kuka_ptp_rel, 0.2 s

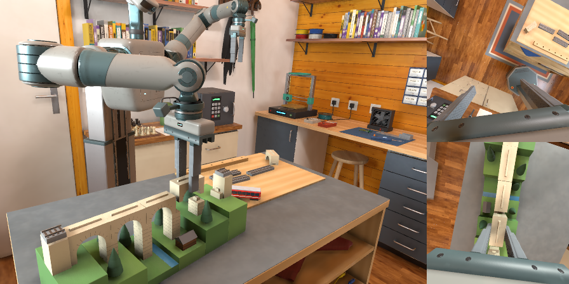R joints 96 72 -98 91 -88 88 -46, 555 -550 160, 0 0 -100, -91 42 0, 36. L joints -5 124 30 118 -50 93 -140, 388 400 435, 0 0 -100, 0 -100 0, 128. Torso joints 776. Base. Camera 835 -1153 470, -32 90 -29, 94 35 4

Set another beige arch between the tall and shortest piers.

R: PTP_REL {A1 -0.10, A2 0.03, A3 -0.11, A4 -0.03, A5 -0.03, A6 -0.21, A7 -0.06}
R: GRIP(0.0)
